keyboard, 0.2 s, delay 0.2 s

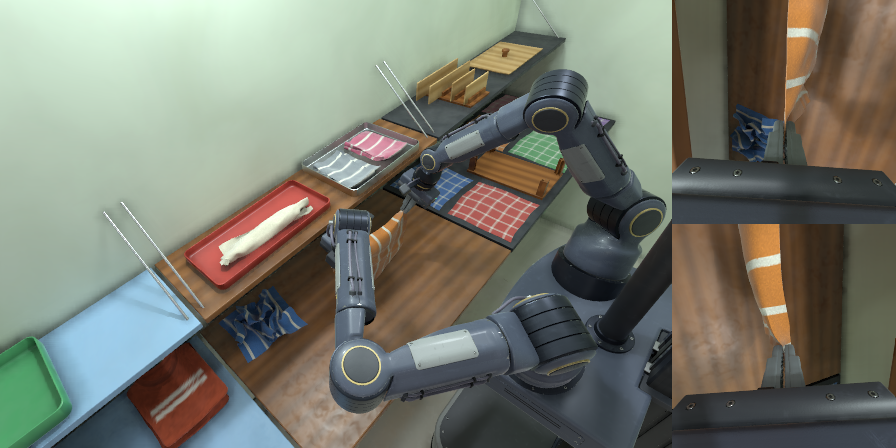R 140 770 864, -31 93 20, -66 -37 66, 2. L -70 756 640, -22 93 30, 69 36 -63, 2. Base. Camera 1013, -7 69 73, 100 10 0

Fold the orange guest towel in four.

R> w1 x2 L> x2
